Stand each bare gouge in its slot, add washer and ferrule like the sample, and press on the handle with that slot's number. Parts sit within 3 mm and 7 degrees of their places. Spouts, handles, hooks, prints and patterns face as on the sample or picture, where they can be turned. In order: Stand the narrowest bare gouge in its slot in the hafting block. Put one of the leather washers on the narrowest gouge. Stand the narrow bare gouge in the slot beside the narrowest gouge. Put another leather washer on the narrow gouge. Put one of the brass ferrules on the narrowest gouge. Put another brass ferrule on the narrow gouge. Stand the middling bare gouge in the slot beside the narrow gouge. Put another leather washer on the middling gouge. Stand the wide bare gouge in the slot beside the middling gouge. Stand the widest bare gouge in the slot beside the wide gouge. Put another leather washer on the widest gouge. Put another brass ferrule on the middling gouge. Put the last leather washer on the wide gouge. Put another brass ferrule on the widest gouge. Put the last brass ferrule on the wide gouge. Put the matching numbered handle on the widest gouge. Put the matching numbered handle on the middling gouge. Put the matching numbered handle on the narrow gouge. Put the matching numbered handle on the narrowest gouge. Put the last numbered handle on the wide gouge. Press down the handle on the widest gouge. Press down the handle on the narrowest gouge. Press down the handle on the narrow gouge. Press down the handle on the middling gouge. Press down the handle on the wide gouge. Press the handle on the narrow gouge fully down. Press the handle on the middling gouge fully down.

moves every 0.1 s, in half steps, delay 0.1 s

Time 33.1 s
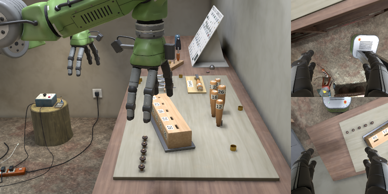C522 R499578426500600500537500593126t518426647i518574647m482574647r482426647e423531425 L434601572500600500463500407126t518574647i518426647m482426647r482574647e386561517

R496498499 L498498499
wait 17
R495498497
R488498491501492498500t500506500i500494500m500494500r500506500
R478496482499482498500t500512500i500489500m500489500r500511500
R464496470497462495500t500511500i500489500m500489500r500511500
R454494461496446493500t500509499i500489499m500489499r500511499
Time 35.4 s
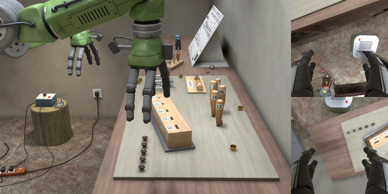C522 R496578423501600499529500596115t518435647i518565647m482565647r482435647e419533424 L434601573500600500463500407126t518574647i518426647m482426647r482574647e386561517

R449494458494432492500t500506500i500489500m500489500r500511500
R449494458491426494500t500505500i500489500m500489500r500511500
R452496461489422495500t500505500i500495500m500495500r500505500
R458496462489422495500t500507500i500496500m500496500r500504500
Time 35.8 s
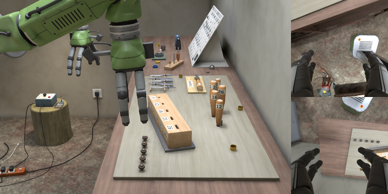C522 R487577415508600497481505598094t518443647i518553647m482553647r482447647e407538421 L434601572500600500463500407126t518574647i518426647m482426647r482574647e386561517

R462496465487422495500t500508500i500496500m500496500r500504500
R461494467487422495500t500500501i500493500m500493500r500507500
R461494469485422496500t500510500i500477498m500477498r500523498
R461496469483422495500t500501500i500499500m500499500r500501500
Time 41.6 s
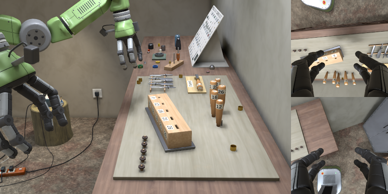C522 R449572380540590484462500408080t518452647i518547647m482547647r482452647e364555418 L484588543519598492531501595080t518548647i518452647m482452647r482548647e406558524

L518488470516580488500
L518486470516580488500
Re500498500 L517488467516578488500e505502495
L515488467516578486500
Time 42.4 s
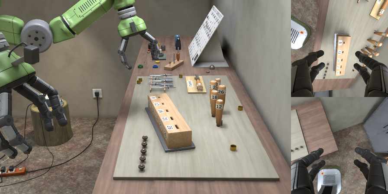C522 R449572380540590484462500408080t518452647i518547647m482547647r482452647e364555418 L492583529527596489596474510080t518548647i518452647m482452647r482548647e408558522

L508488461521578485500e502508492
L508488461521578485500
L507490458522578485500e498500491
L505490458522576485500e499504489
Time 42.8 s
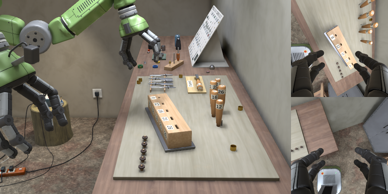C522 R449572380540590484462500408080t518452647i518547647m482547647r482452647e364554418 L494581521530594488582467453080t518548647i518452647m482452647r482548647e408559520

L503490455523576483500e495502488
L502488453523576483500e492500490
L501488451525576484500e495506488
L499490450525576484500e497506489
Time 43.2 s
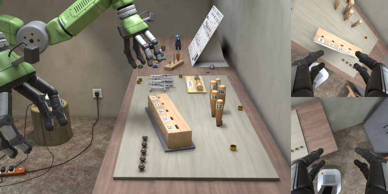C522 R449572380540590484462500408080t518452647i518547647m482547647r482452647e364554418 L495579512534593486547471417080t518548647i518452647m482452647r482548647e407559518

L496490445525574484500e493502488
Re500496500 L494488443525574482500e495508486
L490488435527572482500e493508486
L487486430525568484500e493502486
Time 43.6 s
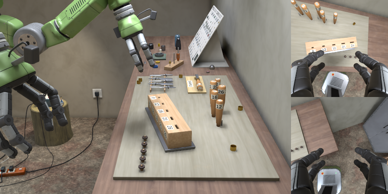C522 R449572380540590484462500408080t518452647i518547647m482547647r482452647e364555418 L495578500537592485494486401080t518548647i518452647m482452647r482548647e406560516

L482484425520550489500
L478482424512530493500
L482478442505514497500
L487478463e509498488
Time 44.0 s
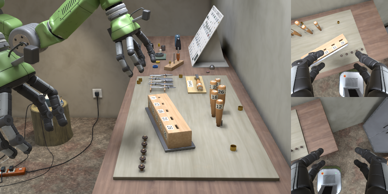C522 R449572380540590484462500408080t518452647i518547647m482547647r482452647e364554418 L491574484539591485462501407080t518548647i518452647m482452647r482548647e405559512

Re502502499 L492486483e510506492
hold
hold
hold
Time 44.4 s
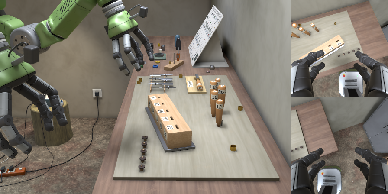C522 R449572380540590484462500408080t518452647i518547647m482547647r482452647e364555418 L491572482539591484462500407080t518548647i518452647m482452647r482548647e406560511

hold
hold
L498496501
hold
hold
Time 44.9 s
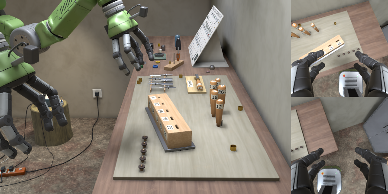C522 R449572380540590484462500408080t518452647i518547647m482547647r482452647e364555418 L491572482539591484462500407080t518548647i518452647m482452647r482548647e406559511

hold
L496498501 B502502503
B510509512
B520519524
B530529536
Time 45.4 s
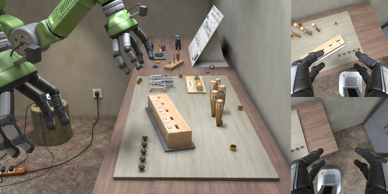C522 R452572382541590485464501407080t518452647i518547647m482547647r482452647e371555421 L492571485540591485464501407080t518548647i518452647m482452647r482548647e410559514

B538537546
B543543553
B546545556
B545545555
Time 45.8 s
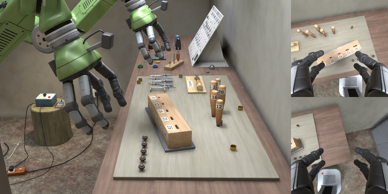C522 R487573407542590490477500403080t518452647i518547647m482547647r482452647e401555434 L512572515541591491477500403080t518548647i518452647m482452647r482548647e426560533

B541541551
B535536544
B527527535
L491496495 B518517523
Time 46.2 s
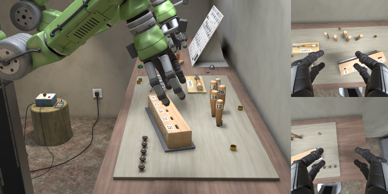C522 R517572437542591496491500400080t518452647i518547647m482547647r482452647e425555450 L526572547542591496491500400080t518548647i518452647m482452647r482548647e437559551

B508507510
hold
hold
hold
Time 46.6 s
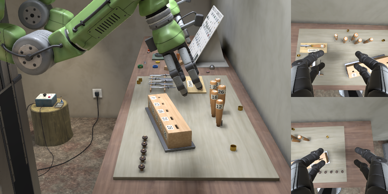C522 R521572443543590497493500400080t518452647i518547647m482547647r482452647e428555452 L528572553542591497494500400080t518548647i518452647m482452647r482548647e438559553

hold
hold
hold
hold
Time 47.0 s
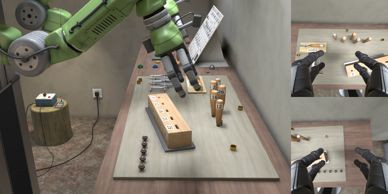C522 R521572443543590498493500400080t518452647i518547647m482547647r482452647e428555452 L528572552542591498494500400080t518548647i518452647m482452647r482548647e439560553

hold
hold
hold
R498494499 L498494499
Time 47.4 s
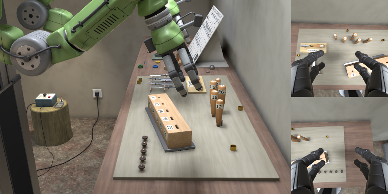C522 R521572443543590497493500400080t518452647i518547647m482547647r482452647e428555452 L528572553542591498494500400080t518548647i518452647m482452647r482548647e439560553

R499482502e503482499 L500482500e503482499
R499466502e500466500 L499466502e500466500
R499458502e500458500 L499460502e500458500
R497468501e500466500 L496468499e500468500
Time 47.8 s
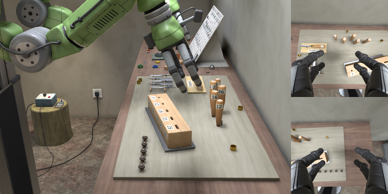C522 R521569443543590497493500400080t518452647i518547647m482547647r482452647e429551452 L528568553542591498494500400080t518548647i518452647m482452647r482548647e439556553

R496482499e500482500 L496482499e500482500
hold
hold
R500498500
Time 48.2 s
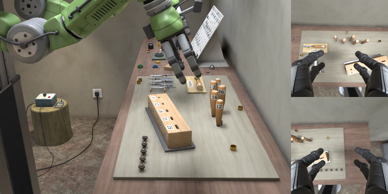C522 R521565443543590497493500400080t518452647i518547647m482547647r482452647e428547452 L528564553542591498494500400080t518548647i518452647m482452647r482548647e439552553

hold
E499500
E484504
E456511
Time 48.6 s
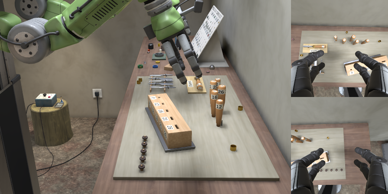C522 R521564443543590497493500400080t518452647i518547647m482547647r482452647e429547452 L528564553542591498494500400080t518548647i518452647m482452647r482548647e439552553

E421520
E395526
E385529
E396526
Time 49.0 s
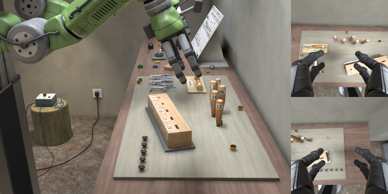C522 R521564443543590497493500400080t518452647i518547647m482547647r482452647e429547452 L528564553542591498494500400080t518548647i518452647m482452647r482548647e439552553

E425519
hold
hold
L498498500
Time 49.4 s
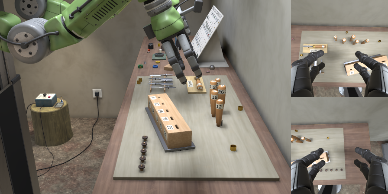C522 R521564443543590497493500400080t518452647i518547647m482547647r482452647e429547452 L528564553542591498494500400080t518548647i518452647m482452647r482548647e439552553

hold
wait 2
R496500500t500501500 L498500502t500499500
R492510498500502500500t500507496i500494496m500494496r500506497 L494508508t500493496i500506497m500506497r500494497
R486526499500506500500t500511491i500488489m500488489r500512490 L493518520500500502500t500489491i500511490m500511490r500489490
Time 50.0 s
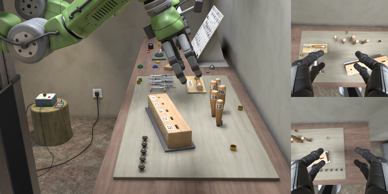C522 R521565443543590497493500400079t518452646i518547647m482547647r482452647e428547452 L528564553542591498494500400079t518547647i518452647m482452647r482548647e438552553

R476550497500512502500t500512488i500487487m500487487r500513487 L488538539500500506500t500489488i500512487m500512487r500488487
R466568496500518502500t500512488i500488488m500488488r500512487 L485556557500498508500t500488488i500512487m500512487r500488487
R460582496502526504500t500509492i500490493m500490493r500510492 L482570569501498512500t500491492i500511492m500511492r500489492
R460584496502532504500i500490496m500490496r500510496 L480572573499498514500i500511496m500511496r500489496
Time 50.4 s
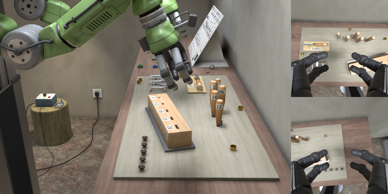C522 R516576442541591493483500401047t518468633i518531633m482531633r482468633e420554453 L526573562538592498494500400048t518532633i518468633m482468633r482532633e436555556

R460584496500534502500t500503499i500494499m500494499r500506499 L480574575501498516500i500510499m500510499r500490499
R462582496500534502500t500503500i500494500m500494500r500505500 L482576575501496518500t500498500i500512500m500512500r500488500
R462580494500534502500t500505500i500495500m500495500r500505500 L482576575501496520500t500495500i500507500m500507500r500493500
R462578496500534500500t500505500r500505500 L482574573501496520500t500493500i500505500m500505500r500495500
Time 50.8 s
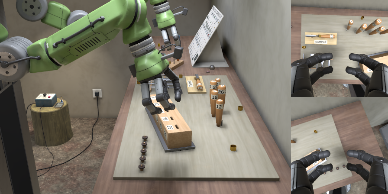C522 R508593441537592485460501408034t518473631i518523631m482523631r482476631e411561454 L522589578526596498496499400031t518528631i518480631m482480631r482520631e438557559

R460582496498534500500t500502499i500499499m500499499r500501499 L482574573503498518500t500488500i500504500m500504500r500496500
R460584496498532500500t500505498i500494497m500494497r500506497 L482574575503498518500t500499499i500505498m500505498r500495498
R460584494498528500500t500501500i500499500m500499500r500501500 L480574575503496518500t500494496i500514493m500514493r500486493
R462578494500524498500t500501500i500498500m500498500r500502500 L480574573503496516500t500498500i500501500m500501500r500499500
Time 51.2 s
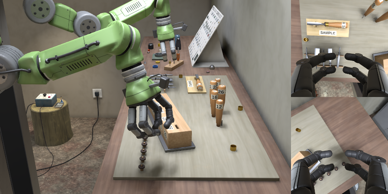C522 R500611440532592476440500420024t518478630i518518629m482518629r482481629e403565454 L518605593513599499498499400017t518519631i518486630m482486630r482514630e442559564

R470560496500516498500t500505498i500492497m500492497r500508497 L482572569503498512500t500495501
R480538497500510498500t500501500i500499500m500499500r500501500 L486562563500498508500t500498500i500499501m500499501r500501501
R490516499t500501501i500503501m500503501r500498501 L489546545500498506500t500498500i500497501m500497501r500503501
L492528529i500498501m500498501r500502501
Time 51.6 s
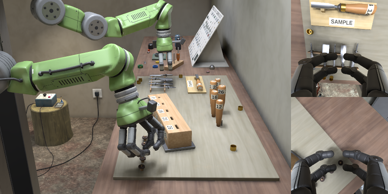C522 R495622439530591472431500427017t518481629i518514629m482514629r482485628e399567454 L515620607504600499500499400011t518515630i518488629m482488629r482512629e446560570

L495512512t500500501
R498500498
L498496498502500500500
hold
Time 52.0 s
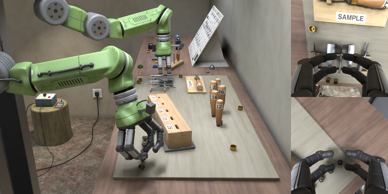C522 R495622439530591472432500427023t518480631i518519630m482519630r482481630e399567454 L514622610503600499500499400012t518514630i518486631m482486631r482514631e447561570

Re506522502 L498498498
Re504522500 Le500498500
hold
hold
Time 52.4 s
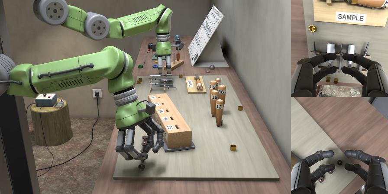C522 R495622439530591472432500427023t518480631i518520630m482520630r482481630e399570454 L514622610503600500500500400013t518514631i518486631m482486631r482514631e446560570

R498510498 L498510498500504500500
R496526498 L496524494500506498500
R498536498 L494534494500508498500
R498538500 L494538494500506498500
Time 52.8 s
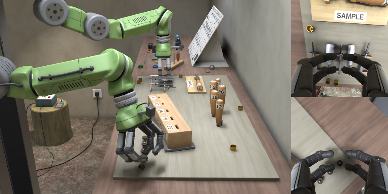C522 R495625439530591472431500427023t518480631i518520630m482520630r482481630e399571454 L514625610503600500498500400013t518514631i518486631m482486631r482514631e446561570

R498532500 L496532496500504500500
R498524500t500504500i500498500m500498500r500502500 L498524496t500497500i500503500m500503500r500497500
R498512498500500500500t500506500i500495500m500495500r500504500 L498512498t500494500i500505500m500505500r500495500
R496506498 Li500505500m500505500r500495500
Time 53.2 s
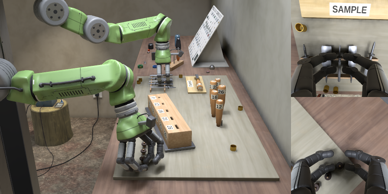C522 R495631439530591472431500427022t518481631i518519630m482519630r482481630e399572454 L514631609503600499495500400012t518514631i518486631m482486631r482514631e446563570

Rt500504500i500495500m500495500r500504500 Lt500496500i500505500m500505500r500495500
Ri500495500m500495500r500504500 L498502500t500497500i500505500m500505500r500495500
Rt500502500i500495500m500501500r500499500 Lt500497500i500505500m500501500r500499500
Rt500503500i500495500m500501500r500499500 Lt500496500
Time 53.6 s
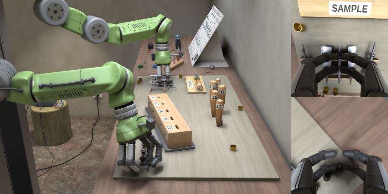C522 R494632439530591472431500427010t518487631i518513630m482515631r482485631e399572454 L514632609503600500495500400000t518508631i518492631m482491631r482509631e446563570

Rt500503500i500495500 Lt500499499i500503498m500504498r500496498
Rt500504500i500495500 Lt500498497i500506495m500507496r500493496
Rt500504500i500495500 Lt500497497i500507495m500508496r500492496
Rt500504500i500496500
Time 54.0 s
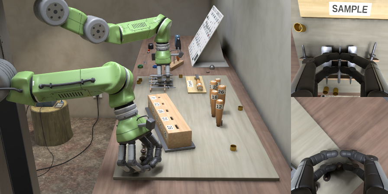C522 R494632439530591472431500427000t518491631i518507630m482516631r482483631e399572454 L514632609503600500495500400000t518508631i518493631m482491631r482509631e446563570

Rt500504500 Lt500496497m500508496r500492496
Rt500499499i500499499m500499499r500501499 L498500498t500495496i500508495m500509495r500491495
Rt500500498i500496497m500496498r500504498 L498494498
L498486498t500494496i500509494m500510494r500490494
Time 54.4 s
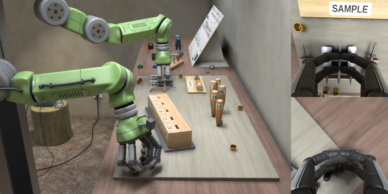C522 R494632439530591472431500427000t518492631i518506631m482516630r482484630e399572454 L514632609503600500495500400000t518508631i518493631m482491631r482509631e446563570

R498494500t500503498i500495497m500495498r500505498 L498480500
R498490500t500502499i500497499m500497499r500503499 L496480500
R498486498 L496486500
R498484498
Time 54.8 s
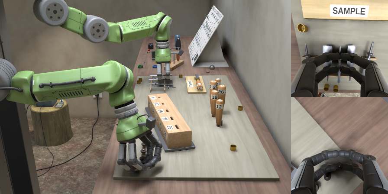C522 R494631439530591472431500427000t518492630i518505630m482514630r482485630e399572454 L513629609503600500495500400000t518508630i518493631m482491631r482509631e445563569

R500484498
R500488500
R498492500 L500498498
hold
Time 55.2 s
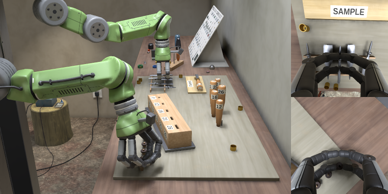C522 R494629439530591472431500427000t518492630i518505630m482514630r482485630e399572454 L514628609503600499495500400000t518508630i518493631m482491631r482509631e446563569

hold
R498500498
Rt500501499
Ri500498498
hold
Ri500498499
hold
L500496494
L505490482
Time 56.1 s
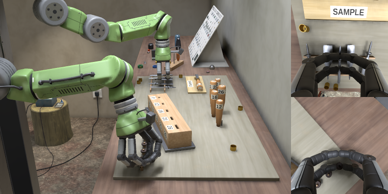C522 R494628439530591472431500427000t518492630i518505630m482514630r482485630e399571454 L514628609503600499495500400000t518508630i518493631m482491631r482509631e446562569

L514480463
L522468437
L525456414500500498500
L522450401
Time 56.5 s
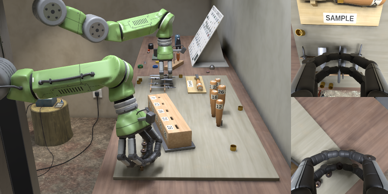C522 R494628439530591472431500427000t518492630i518505630m482514630r482485630e399571454 L517624599503600500495500400000t518508630i518493631m482491631r482509631e445562565

L516448397501498488500
L506452397506494466500
L496456404509492445500
Rt500502499i500497499 L487460411508490433500
